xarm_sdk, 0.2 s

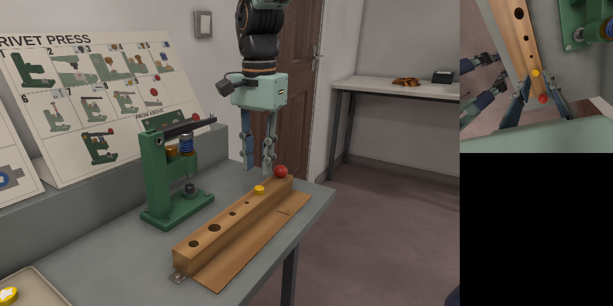R 496 32 117, -1 0 -100, 100 -6 -1, 32. Base. Camera 222 540 375, 52 -77 -38, -83 -55 -1
arm.set_servo_cartesian([496.2, 32.2, 117.2, -179.6, 0.1, 86.8])
arm.set_gripper_position(196)
base.move(0.0, 0.0, 0.0)

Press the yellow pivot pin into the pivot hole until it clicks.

arm.set_servo_cartesian([492.6, 30.1, 95.2, -179.6, 0.2, 86.7])
base.move(-0.1, 0.0, 0.0)
